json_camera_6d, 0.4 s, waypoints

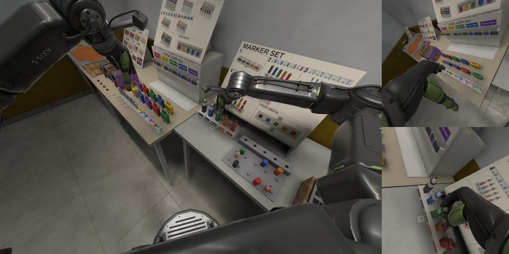R 143 -85 623, 0 66 75, 5 -75 66, 12, tips 15 33 124, 24 60 125, 6 60 125, -10 43 56, -22 42 51. L -211 -170 446, 0 66 75, 21 74 -64, 96, tips 15 12 123, 21 -106 124, 4 -106 125, -13 -107 122, -28 -104 102. Base. Camera 525, 0 -66 -75
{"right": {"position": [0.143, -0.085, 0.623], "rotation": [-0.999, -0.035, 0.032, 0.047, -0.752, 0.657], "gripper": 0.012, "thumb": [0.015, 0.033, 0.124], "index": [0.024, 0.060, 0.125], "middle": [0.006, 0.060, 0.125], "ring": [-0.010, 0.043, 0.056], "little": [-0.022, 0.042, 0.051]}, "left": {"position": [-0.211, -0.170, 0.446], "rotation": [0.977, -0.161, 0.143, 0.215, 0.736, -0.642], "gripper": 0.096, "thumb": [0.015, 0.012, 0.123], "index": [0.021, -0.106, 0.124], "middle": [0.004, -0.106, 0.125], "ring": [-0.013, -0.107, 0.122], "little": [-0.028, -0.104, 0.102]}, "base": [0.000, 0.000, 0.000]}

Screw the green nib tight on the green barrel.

{"right": {"position": [0.142, -0.087, 0.624], "rotation": [-0.601, -0.599, 0.529, 0.799, -0.452, 0.396], "gripper": 0.000, "thumb": [0.016, 0.048, 0.119], "index": [0.023, 0.054, 0.123], "middle": [0.006, 0.052, 0.122], "ring": [-0.011, 0.043, 0.056], "little": [-0.021, 0.041, 0.051]}, "left": {"position": [-0.212, -0.170, 0.446], "rotation": [0.977, -0.161, 0.142, 0.215, 0.736, -0.642], "gripper": 0.096, "thumb": [0.015, 0.012, 0.123], "index": [0.021, -0.106, 0.124], "middle": [0.004, -0.106, 0.125], "ring": [-0.013, -0.107, 0.122], "little": [-0.028, -0.104, 0.102]}, "base": [0.000, 0.000, 0.000]}
